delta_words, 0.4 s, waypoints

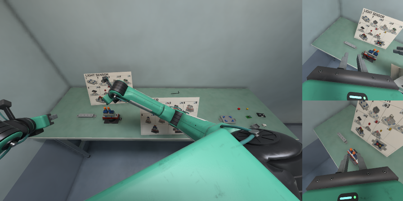R -279 483 453, -58 74 35, 52 0 85, 28. L -485 413 268, -24 65 72, 95 0 32, 28. Base. Head -24 47. Camera 1626, 0 73 68, 100 0 0

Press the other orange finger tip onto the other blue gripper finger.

done
